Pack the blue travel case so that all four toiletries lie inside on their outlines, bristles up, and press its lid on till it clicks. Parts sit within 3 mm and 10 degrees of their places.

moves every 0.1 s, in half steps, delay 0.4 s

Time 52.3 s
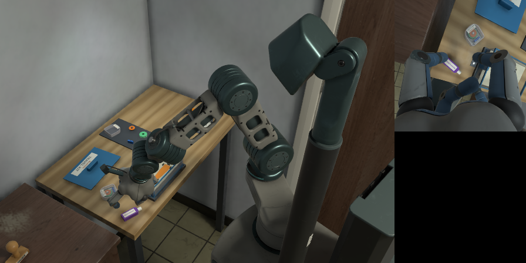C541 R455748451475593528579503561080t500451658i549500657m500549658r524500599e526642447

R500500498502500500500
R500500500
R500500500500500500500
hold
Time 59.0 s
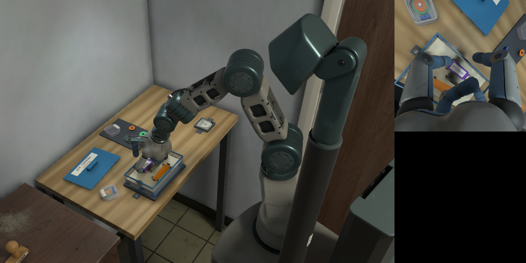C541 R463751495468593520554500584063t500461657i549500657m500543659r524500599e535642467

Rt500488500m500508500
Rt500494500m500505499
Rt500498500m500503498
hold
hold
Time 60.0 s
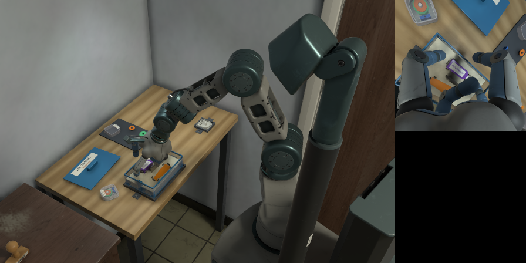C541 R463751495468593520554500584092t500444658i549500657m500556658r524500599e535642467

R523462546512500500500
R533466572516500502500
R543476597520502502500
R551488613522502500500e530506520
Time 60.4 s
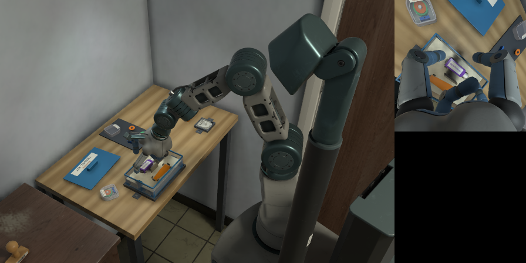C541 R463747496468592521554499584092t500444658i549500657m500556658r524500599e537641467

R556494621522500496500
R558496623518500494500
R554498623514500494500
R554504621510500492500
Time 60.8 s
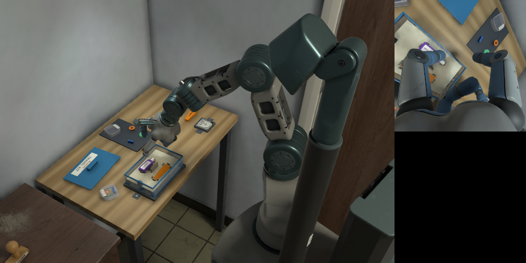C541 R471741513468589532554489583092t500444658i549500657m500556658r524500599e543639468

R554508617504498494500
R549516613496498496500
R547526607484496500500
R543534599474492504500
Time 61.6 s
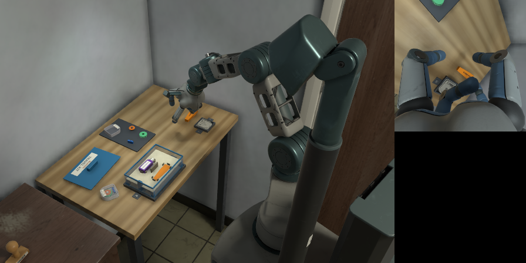C541 R493745562472589535550482585092t500444658i549500657m500556658r524500599e549648488

R504504514496500502500
R500502506498500500500
hold
hold
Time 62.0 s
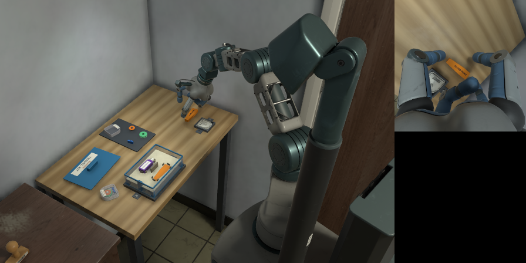C541 R500751576467593518546499589092t500445658i549500657m500556658r524500599e553661507

hold
R500508502500498500500
R502516502
R500526502500498502500
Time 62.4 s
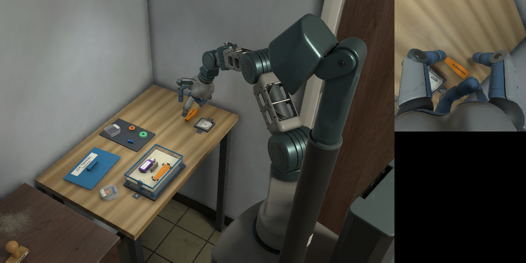C541 R500751576467593517546500589092t500445658i549500657m500556658r524500599e552662508

R500532502
R502532502
R500526500
R500516500
R500510500
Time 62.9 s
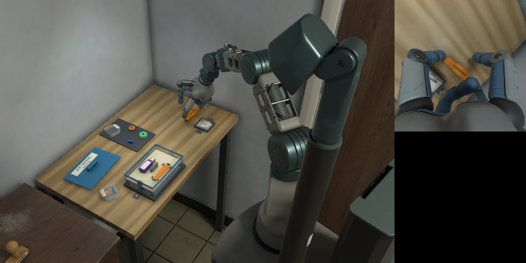C541 R500755577466593517545500589092t500445658i549500657m500556658r524500599e552664509

hold
hold
hold
Rt500508500m500492500
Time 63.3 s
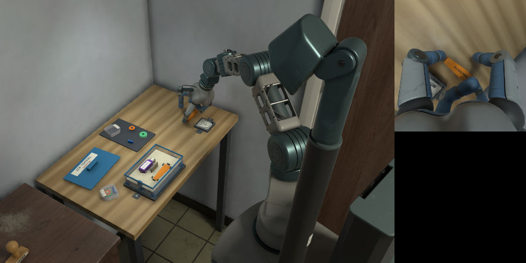C541 R500760577466593517545500589092t500445658i549500657m500556658r524500599e552666510

hold
Rm500492500
hold
Rt500503499m500495499
Rt500504499m500493499
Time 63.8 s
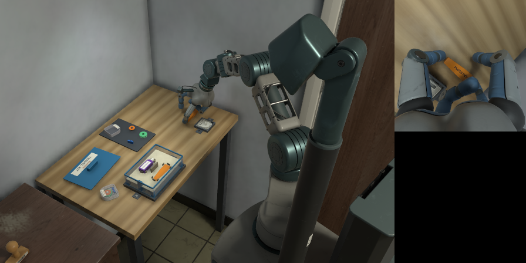C541 R500760577466593517545500589090t500446658i549500657m500555658r524500599e552666510

Rt500505499m500492499
Rt500506499m500490499
Rt500507499m500490498
Rt500508499
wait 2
R500492500
R500482498
R498470488504500498500
R492458474508502498500
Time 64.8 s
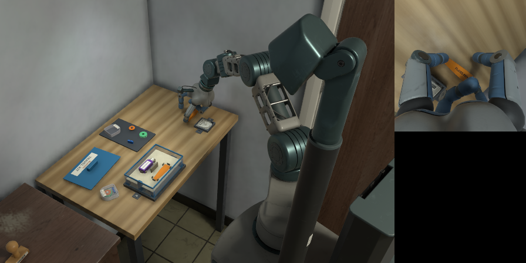C541 R500760577466593517545500589077t500453657i549500657m500549658r524500599e552666510

R485446452514504496500
R481442430518506494500
R475446408522506494500
R473452394522506494500
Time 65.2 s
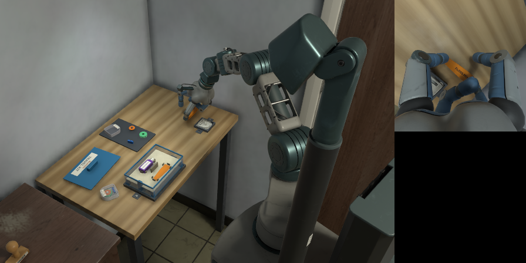C541 R500756576467592519545498589077t500453657i549500657m500549658r524500599e552664509

R471464388518506496500e505452406
R469474386510504500500
R468486384500504502500
R466494384494502504500
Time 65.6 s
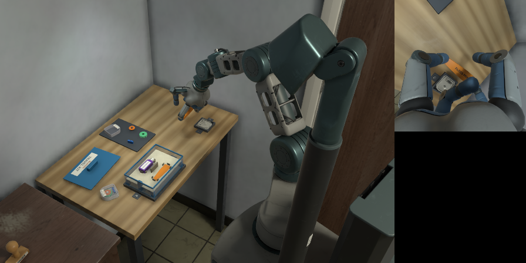C541 R495745560471590533549485586077t500453657i549500657m500549658r524500599e552650493

R466502382490500504500
R468502384488500504500
R469506388488500504500
R469510394486500502500
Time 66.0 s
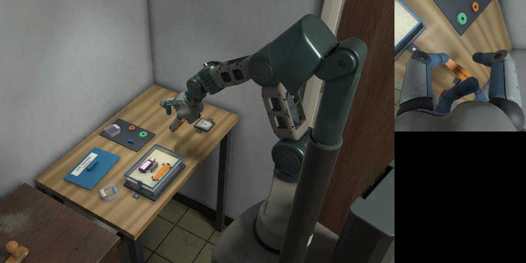C541 R489740536471588539551480583077t500453657i549500657m500549658r524500599e553641476

R473514400484500500500
R475514408484500500500
R477516418486500500500
R479514430486498500500
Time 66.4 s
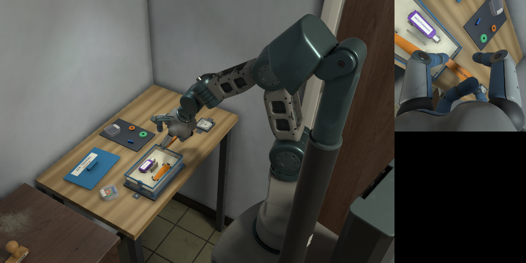C541 R482740512468589533552488584077t500453657i549500657m500549658r524500599e554638467

R487510450490498500500
R494504472494500500500
R496502488
R496502494
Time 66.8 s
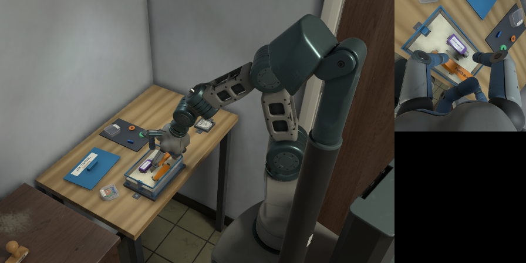C541 R477744494468592524552496585077t500453657i549500657m500549658r524500599e551637463

hold
hold
hold
hold
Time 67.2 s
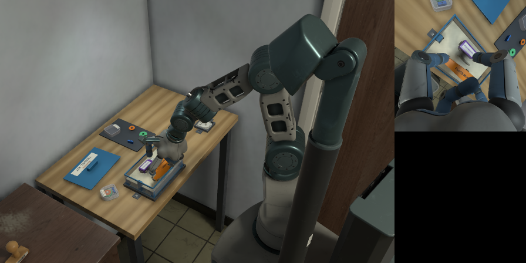C541 R476745488468593520552500585077t500453657i549500657m500549658r524500599e549637463

hold
R500504500
R500510500
R502518498
R502524500
R500524500
R500520500
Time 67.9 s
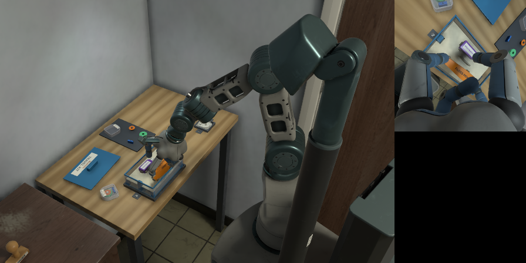C541 R476745488468593520552500585077t500453657i549500657m500549658r524500599e548637463

R500512500
R500506500
R500504500
hold
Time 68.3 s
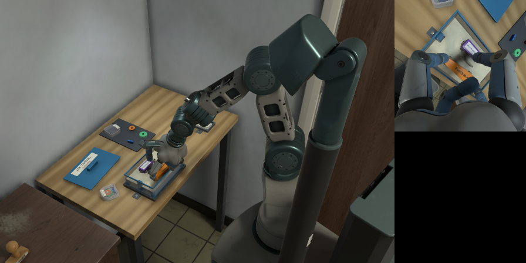C541 R476750488468593520552500585077t500453657i549500657m500549658r524500599e546638463

hold
Rt500499500m500496500
Rm500494499
Rt500489500m500501500
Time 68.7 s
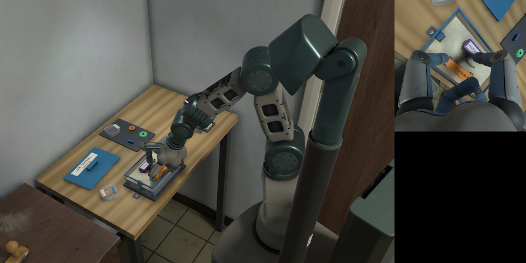C541 R476751488468593520552500585077t500453657i549500657m500549658r524500599e545638463

Rt500487500m500502500
Rt500488499m500505500
Rt500499500m500507500
Rt500505500m500504500
Rt500507500m500501500
hold
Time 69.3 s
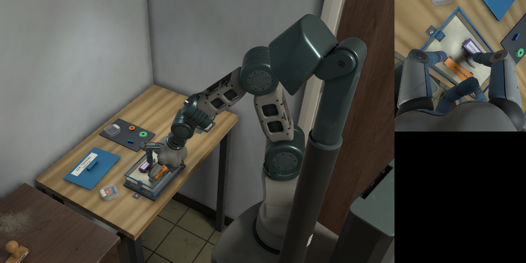C541 R476751488468593520552500585086t500444658i549500657m500550658r524500599e545638463

hold
hold
hold
R500494500
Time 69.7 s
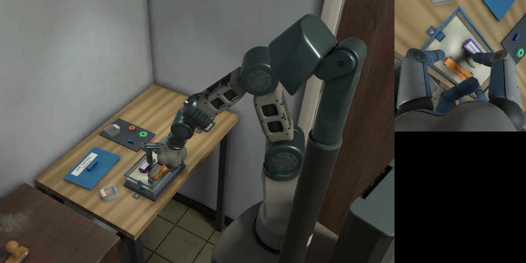C541 R476751488468593520552500585092t500444657i549500657m500555658r524500599e544639463

R500486500
R492474502500500502500
R482466504502500504500
R458462507506498506500
R434464513508498508500
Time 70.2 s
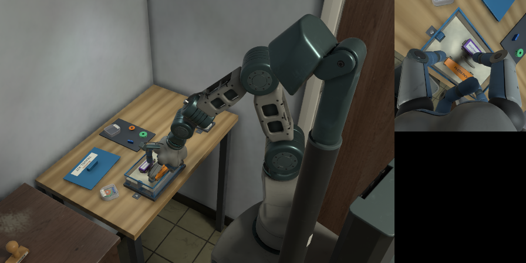C541 R476751488468593520552500585089t500446657i549500657m500554658r524500599e545638463

R406476517510496512500e454516503
R390488521510496512500e432524505
R382494524508496512500e418532509
R378498524504494508500
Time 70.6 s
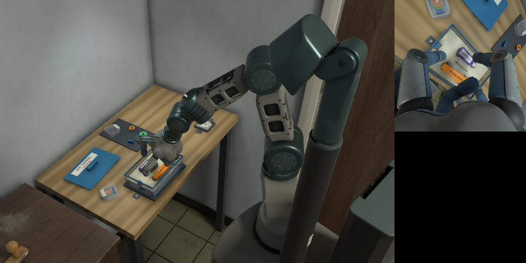C541 R469744489465591522552499586089t500446657i549500657m500554658r524500599e546637463

R384504526500494498500
R390512523492494488500
R396520521484496472500
R408524519477496458500
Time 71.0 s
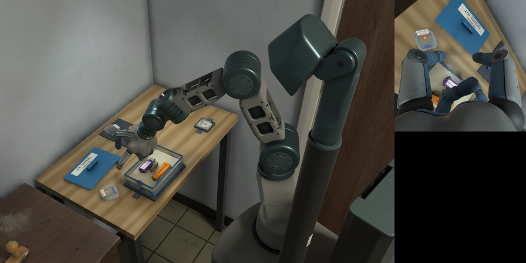C541 R446741494458587526549498587089t500446657i549500657m500554658r524500599e533642464

R422526517475496454500
R436524515475496458500
R458516513482498470500
R476508508490500482500
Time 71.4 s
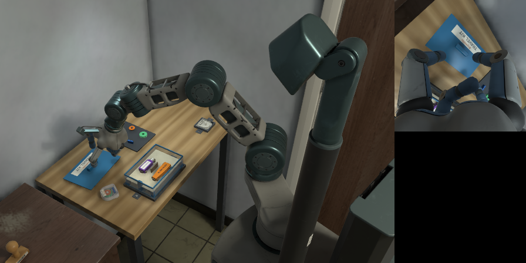C541 R422745499475596514545499589089t500446657i549500657m500554658r524500599e503656470

R490502504496500492500
R496500502
R496500502500500498500
hold
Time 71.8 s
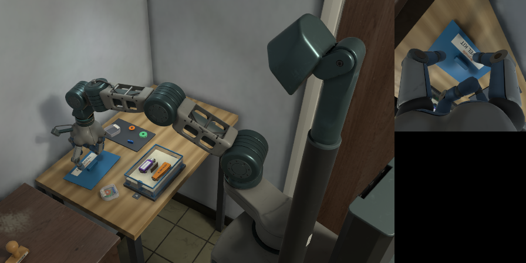C541 R413749500498600500543501590089t500446657i549500657m500554658r524500599e481675473

hold
hold
hold
hold
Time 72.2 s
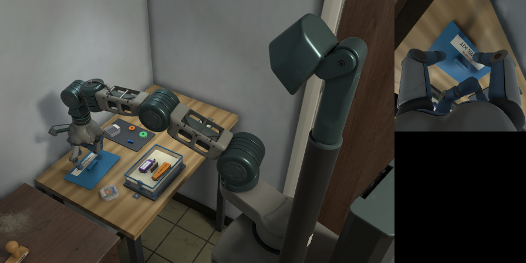C541 R412749501500600500543500590089t500446657i549500657m500554658r524500599e479677473

R500506502
R502514502
R502526502500502500500
R500532502
R500532502
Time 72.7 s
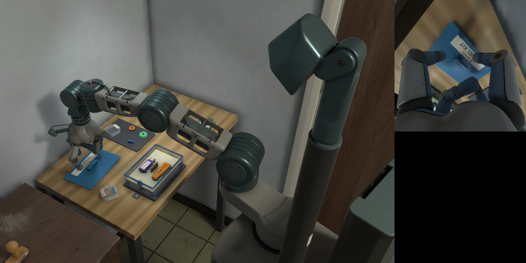C541 R412749501500600500543500590089t500446657i549500657m500554658r524500599e478677473

R500526500
R500516500
R500510500
hold
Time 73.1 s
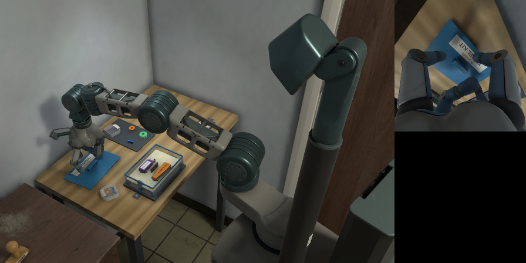C541 R412754501500600500544500590089t500446657i549500657m500554658r524500599e478679473

hold
hold
Rt500509502m500494501
hold
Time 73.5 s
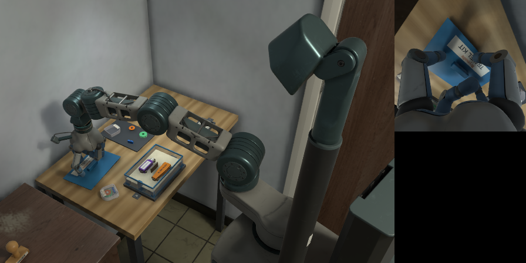C541 R412758501500600500544500590089t500446657i549500657m500554658r524500599e478680473

Rt500509501m500494501
Rt500511500m500493500
Rt500512499m500493500
Rt500512499m500493500
Rt500508499m500493500
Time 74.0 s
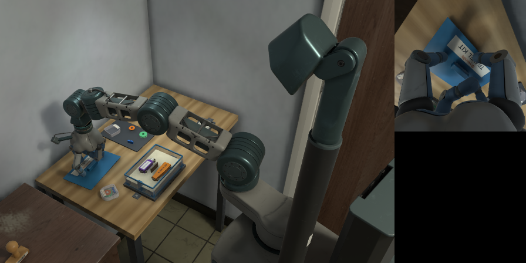C541 R412758501500600500544500590079t500452659i549500657m500550658r524500599e478680473

Rm500493499
Rm500493499
Rm500493499
Rm500493500
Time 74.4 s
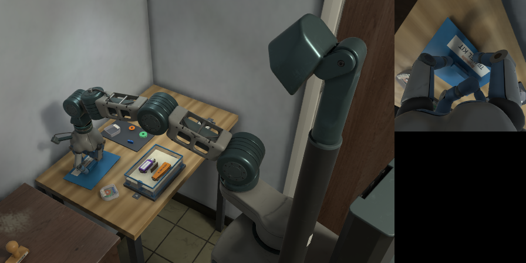C541 R412758501500600500544500590059t500465658i549500657m500543659r524500599e478680473

hold
Rt500502499m500493499
R500496500t500503499m500491498
R500488500t500505498m500490497
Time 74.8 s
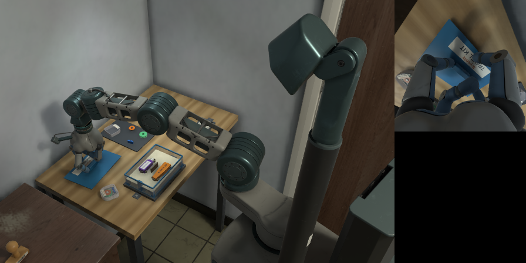C541 R412758501500600500544500590048t500469658i549500657m500536658r524500599e478680473

R502472500500496500500t500506498
R508456498500486500500t500508498
R518442498500472500500
R530432496500458500500e536456504
R540438495500444500500e546454505
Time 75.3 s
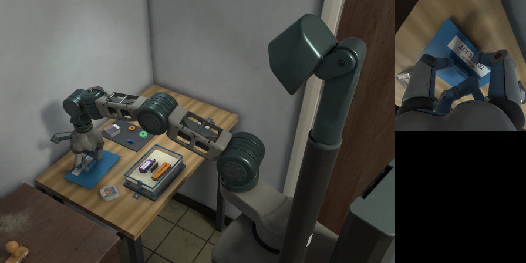C541 R412757501500600500544500590046t500468658i549500657m500533659r524500599e478680473

R546452495500432500500e550456505
R548470493500426500500
R548484491500424498500
R550494493498424498500
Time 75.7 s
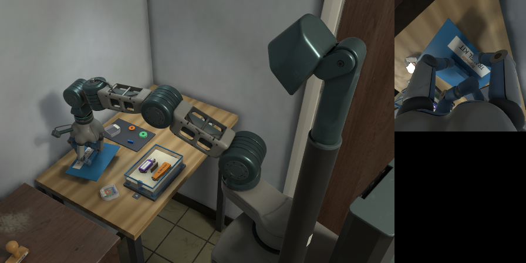C541 R416746500500600500526500597045t500469658i549500657m500533659r524500599e482673473

R548500493498426498500
R550500493500426500500
R550498493500424500500
R550498493500424498500
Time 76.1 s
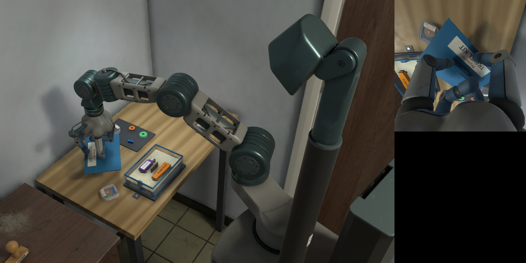C541 R426739499499600501475499597045t500469658i549500657m500534659r524500599e493664474

R548500493500426498500e544488501
R548500491500426498500
R550498493498424500500
R548500493498424498500
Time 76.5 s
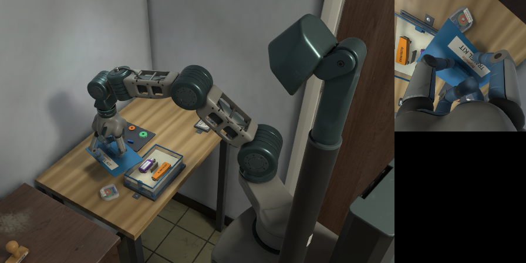C541 R436739497499600500428499569045t500469658i549500657m500534659r524500599e503658474

R548500493500426498500
R548500493500426500500
R550498493500424500500
R550500493500424500500
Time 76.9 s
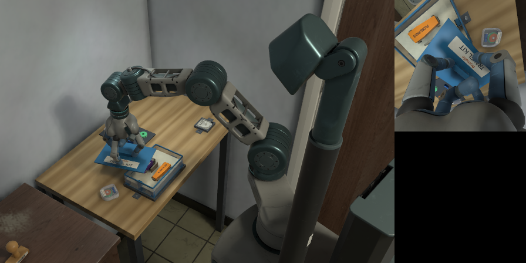C541 R446739496500600500402500521045t500469658i549500657m500534659r524500599e513654474

R548502493500426498500
R546506493500430498500
R540508495500436498500
R530506496500450500500
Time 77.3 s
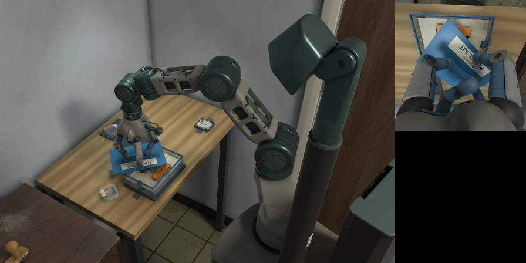C541 R457739495500600500406500467045t500469658i549500657m500534659r524500599e522650473

R520504498500470500500
R512502498500484500500
R506502498500492498500
hold
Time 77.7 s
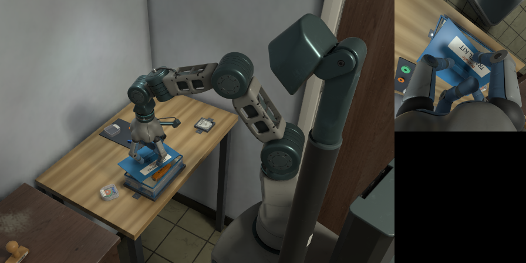C541 R466740493500600500434500425045t500469658i549500657m500534659r524500599e529647472

R500500500
hold
hold
hold
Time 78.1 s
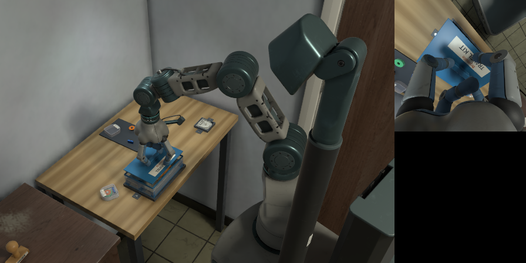C541 R469741493500600500447500415045t500469658i549500657m500534659r524500599e532646471

hold
R500502500500500502500
R500504498
R500508498500500502500
R500512498
R500514500500500502500e502510502
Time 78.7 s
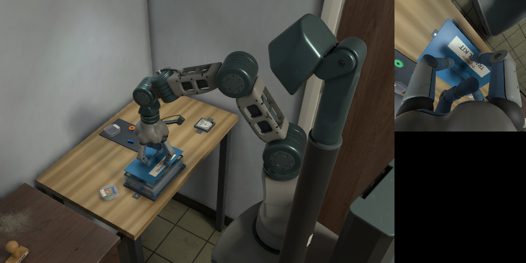C541 R469741493501600500447500415045t500469658i549500657m500534659r524500599e532646471

R500512500
hold
R500504500
hold
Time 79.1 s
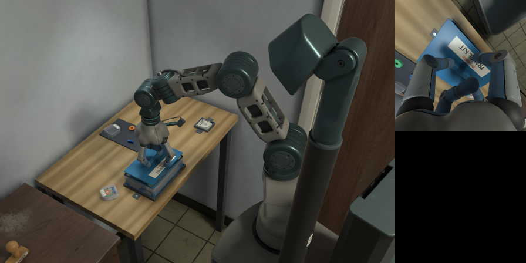C541 R469743492499600500447500415045t500469658i549500657m500534659r524500599e532647471

hold
hold
R500504500t500500499m500496499
R500508500t500501499
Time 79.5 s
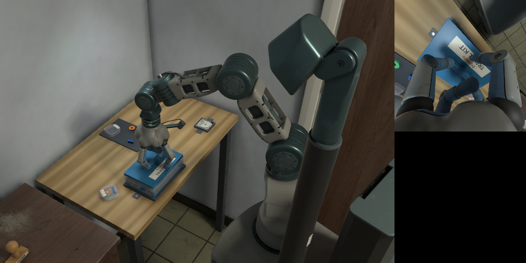C541 R469744492499600500447500415045t500469658i549500657m500534659r524500599e532648472

R500512500m500494498
R500518500t500503499
R502522502t500504499m500494498
R502528502t500506499m500496499
R502530502
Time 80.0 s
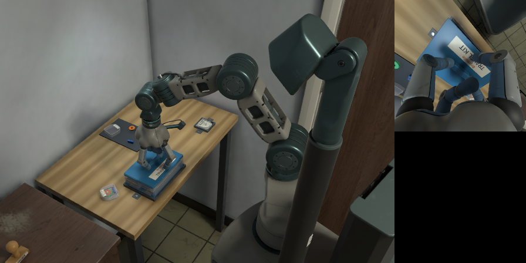C541 R469745492499600500447499415046t500468657i549500657m500534659r524500599e532648472

Rt500504499
R500522500
R500514500
R500504500t500503500m500497500
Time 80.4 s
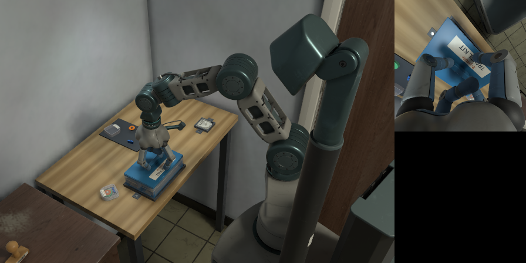C541 R469746492498600500447499415046t500468657i549500657m500534658r524500599e531648472

R502494500
R500490500
R500490500
R498492500
